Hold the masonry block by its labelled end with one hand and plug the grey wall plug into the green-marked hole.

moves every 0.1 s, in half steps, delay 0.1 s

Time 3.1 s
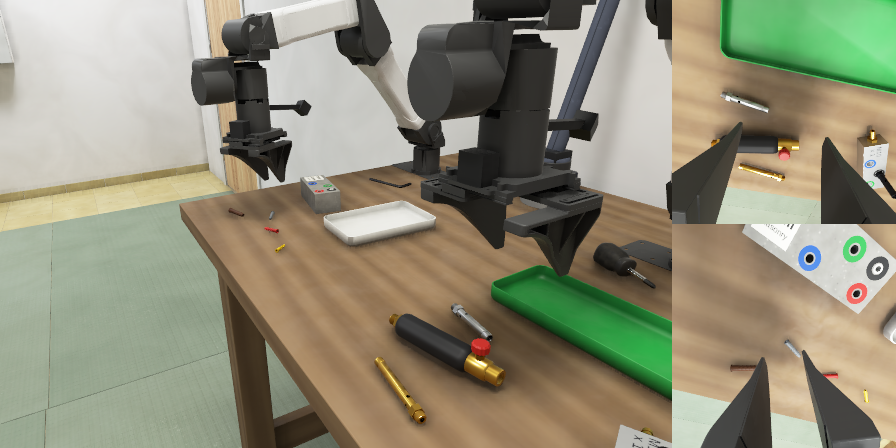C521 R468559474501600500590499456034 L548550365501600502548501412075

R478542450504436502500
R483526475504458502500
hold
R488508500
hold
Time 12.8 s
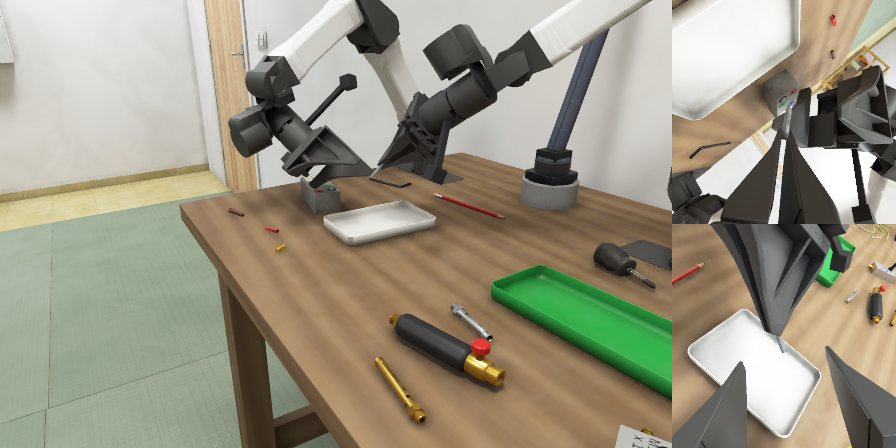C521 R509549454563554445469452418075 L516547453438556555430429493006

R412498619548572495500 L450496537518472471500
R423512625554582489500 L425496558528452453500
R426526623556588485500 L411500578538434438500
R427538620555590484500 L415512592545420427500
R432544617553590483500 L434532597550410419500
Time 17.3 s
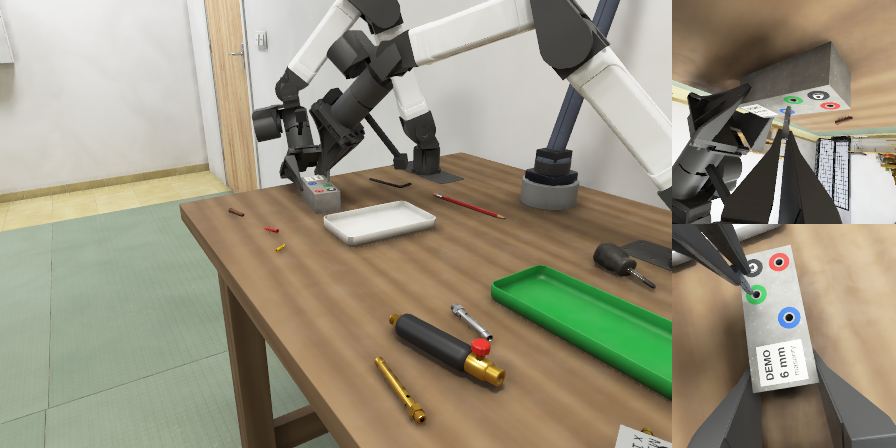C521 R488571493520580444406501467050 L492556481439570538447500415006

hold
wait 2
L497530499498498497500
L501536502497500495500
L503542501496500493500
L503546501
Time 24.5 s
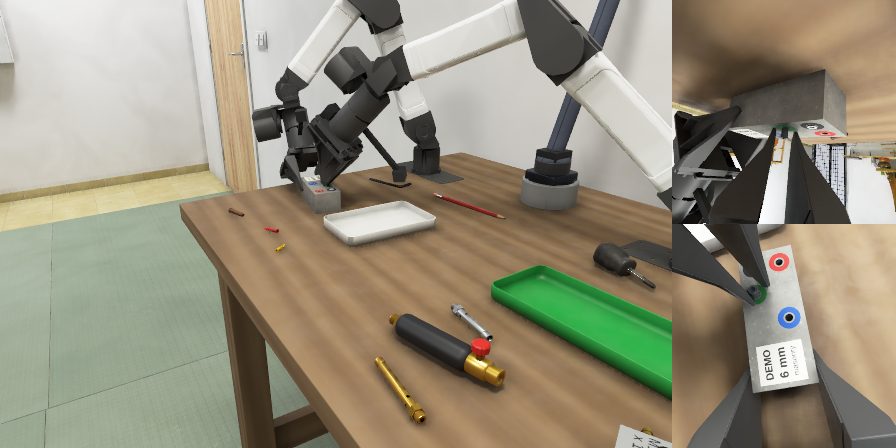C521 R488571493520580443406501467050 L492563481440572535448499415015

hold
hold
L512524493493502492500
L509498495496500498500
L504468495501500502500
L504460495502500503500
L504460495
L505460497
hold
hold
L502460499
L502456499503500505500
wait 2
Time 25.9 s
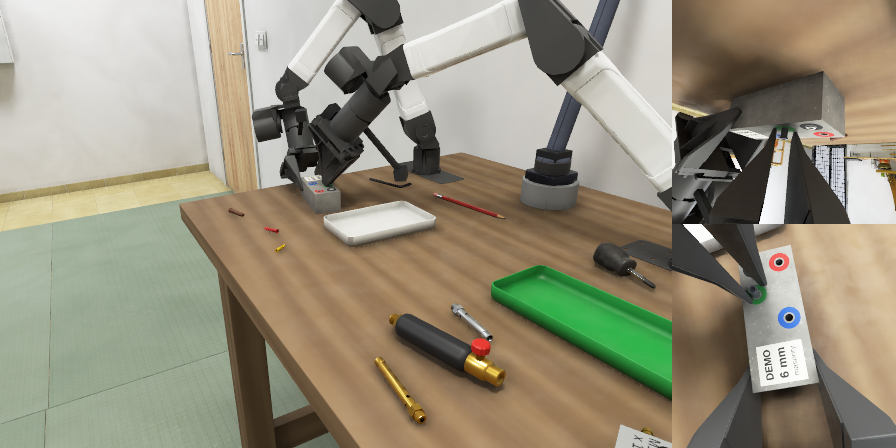C521 R488571493520580443406501467050 L492562481441573535448499414015

hold
hold
hold
L502462499503500505485
hold
hold
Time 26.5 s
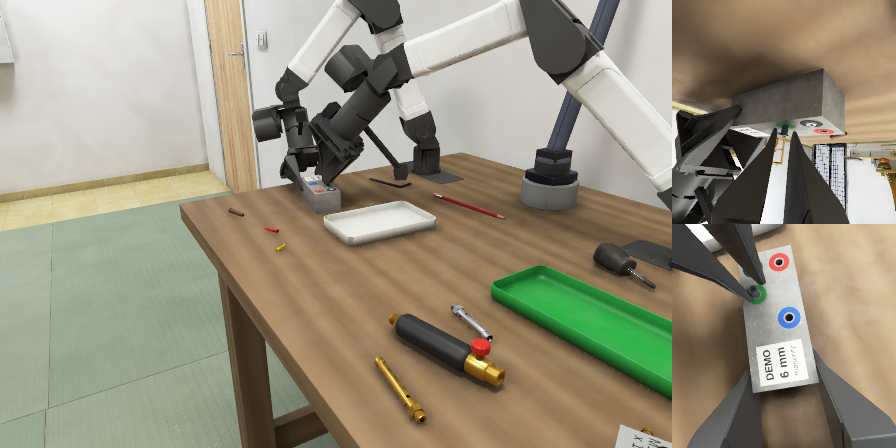C521 R488571493520580443406501467050 L492562481441572535448499414007

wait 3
L557580471483500471500
L618690440462500436500
L682764399443498404500
L746822359426498374500
L799852326412498352500
L829860305408498341500
L776822334422498365500
L704762377442498397500
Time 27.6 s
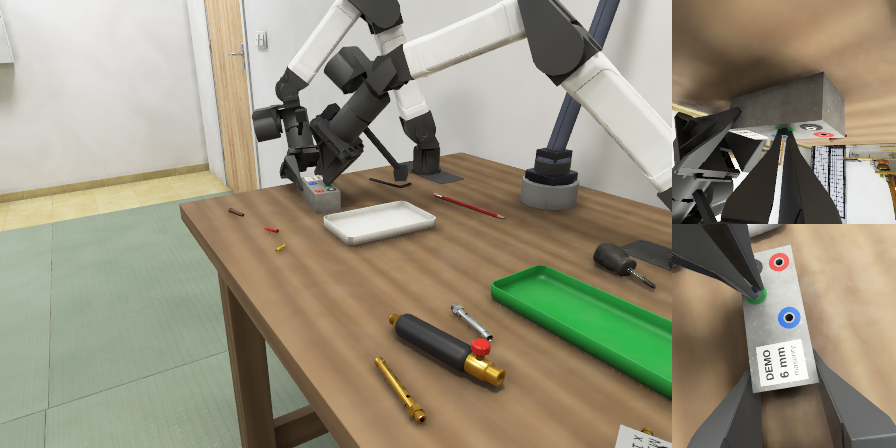C521 R488571493520580444406501467050 L494566480444576533448499414006

R500500500 L501498502500500500500
hold
L504504502
hold
L513530495493502492500
L513532495493502492510
L513532495493502492509
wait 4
L510510497495502496500
L498468501501500506500
L490430503508498514500
L489422504509498515500
hold
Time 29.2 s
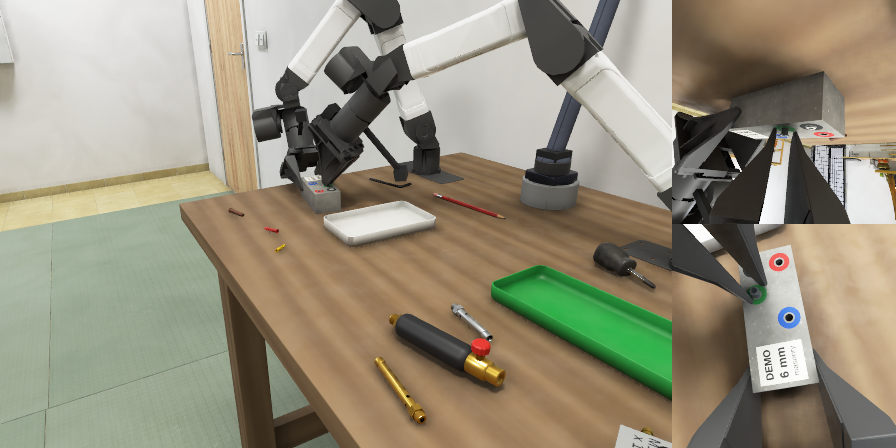C521 R488571493520580444406501467050 L492563481441573535449499414015

hold
hold
L494490501501498506485
L494524497497498499500
L494530497
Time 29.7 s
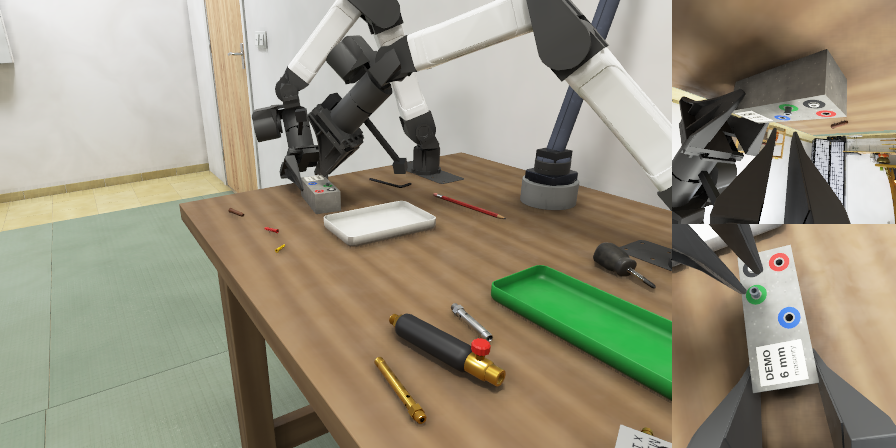C521 R488571493520580444406501467050 L492558481438570536449499414008

hold
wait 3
L500538496497498495500
L501544495496500493500
L501550495
L511568491492500486500
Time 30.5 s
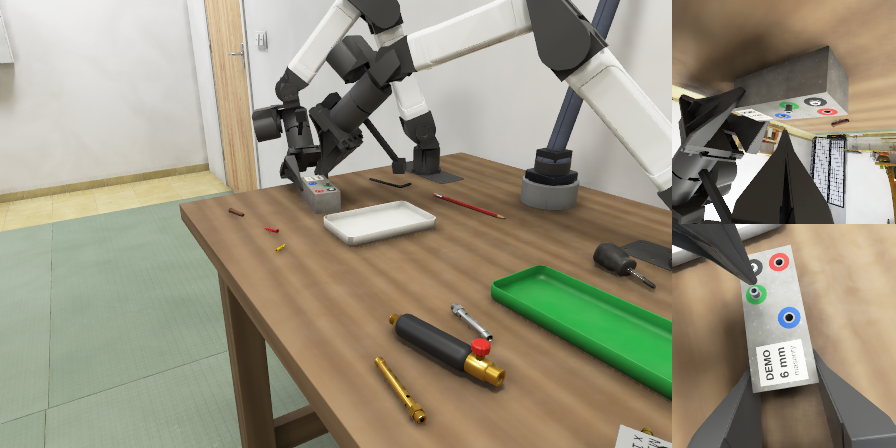C521 R488571493520580444406501467050 L491558481438570536449499414000

L552636462479500464500
L604708429461500435500
L667762394445500407500
L722804364432498385500
L734810357430498378500
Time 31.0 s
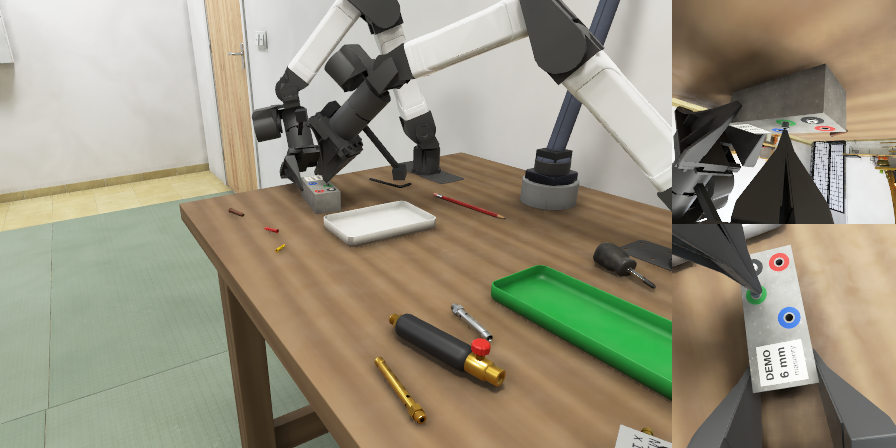C521 R488571493520580444406501467050 L492563481441573535449499414000

L500500500500500500510
L500498500500500500505
L502500503
hold
hold
R500500500500500500525 L504504495496500498540
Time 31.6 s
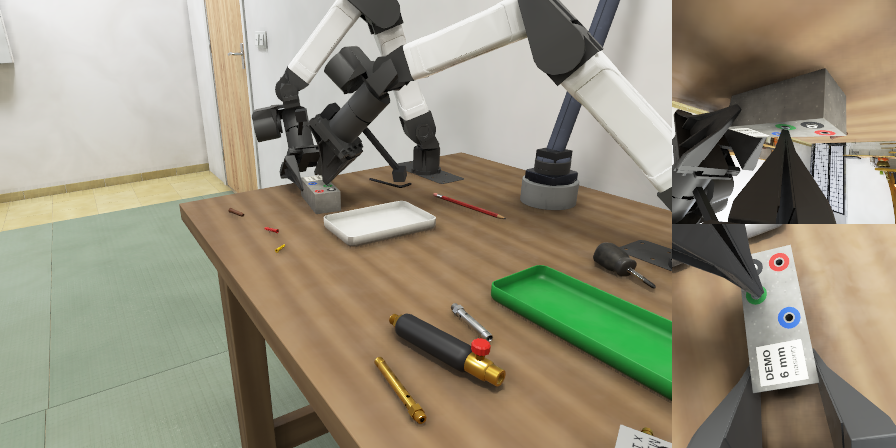C521 R488571493520580444406501467050 L492563481440572535449499414000

L504472495497500499540
L509436495500502500540
R502494499499500503500 L521420488499502498531
R502486499499500505500 L537414480499502498500
R500476500499500510500 L558402468501502502500
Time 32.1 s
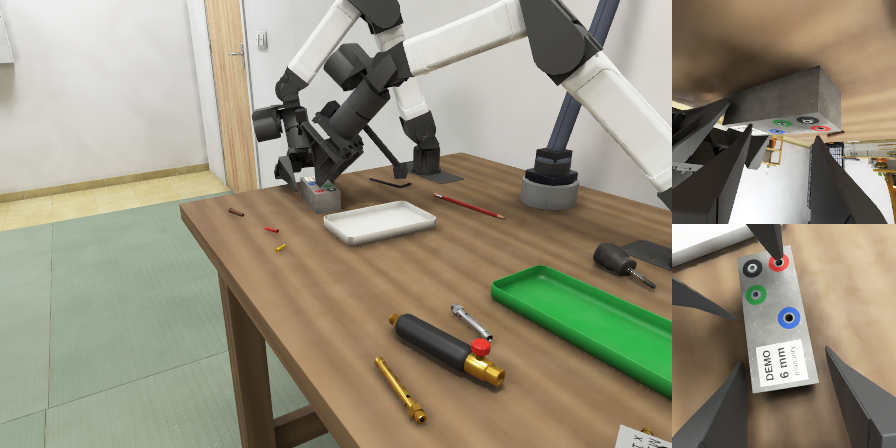C521 R488571493520580444406501467075 L492560480441573534449499414060

R497462502499500517500 L575392458
R489446504498502524500 L596396446
R483432510497504530500 L603410442499502498500
R479420515498506536500 L593432449
R476410519497508539500 L577454461
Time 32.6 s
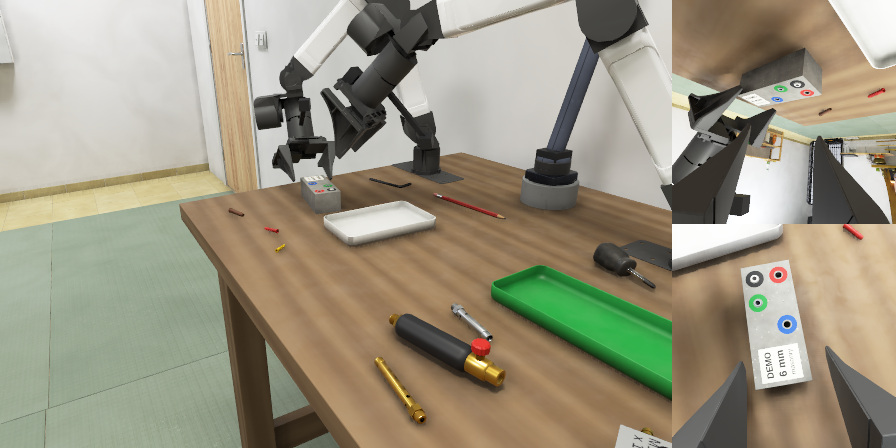C521 R486565493512581443406491467075 L504545473440572534449499414060

R474402522498510543500 L555478475
R476400521497508541500 L537494485
R478414518496508537500
R482432513497506527500
R488452507497502518500
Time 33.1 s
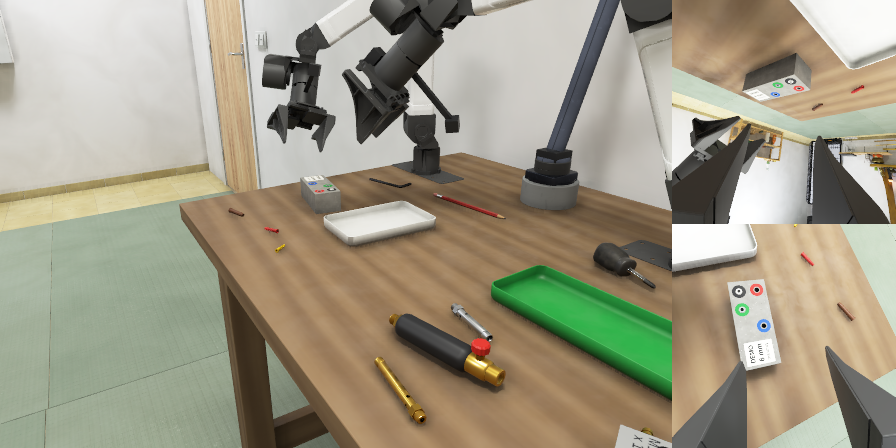C521 R482549497488580442410467472075 L512539468441573534449499414060

hold
hold
hold
hold
hold
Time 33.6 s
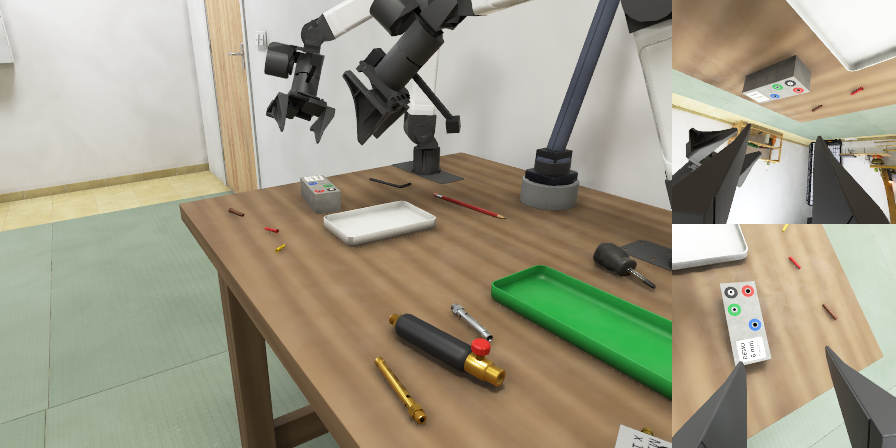C521 R481545498483579442411462474075 L512539468441573534449499414060

hold
hold
hold
hold
hold
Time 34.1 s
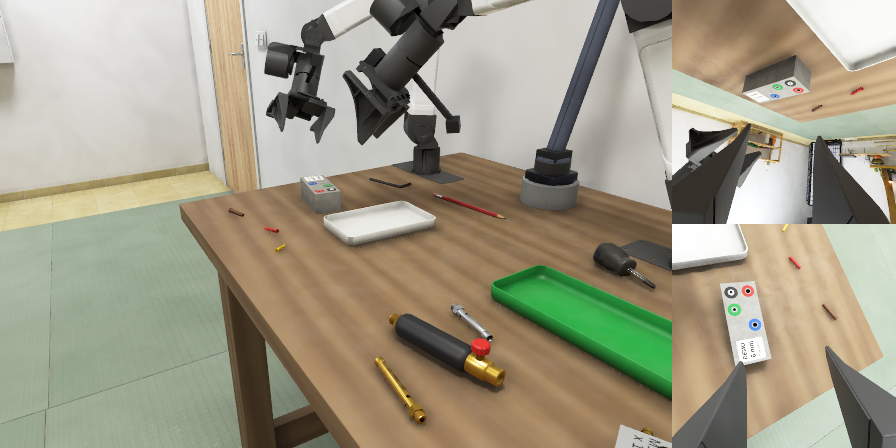C521 R481545498483579442411462474075 L512539468441573534449499414060

hold
hold
hold
hold
hold
hold
hold
hold
hold
hold
hold
hold
hold
hold
hold
hold
hold
hold
hold
hold
hold
hold
hold
hold
hold
hold
hold
hold
hold
hold
hold
hold
hold
hold
hold
hold
hold
hold
hold
hold
hold
hold
hold
hold
hold
hold
hold
hold
hold
hold
hold
hold
hold
hold
hold
hold
hold
hold
hold
hold
hold
hold
hold
hold
hold
R497484499
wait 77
done
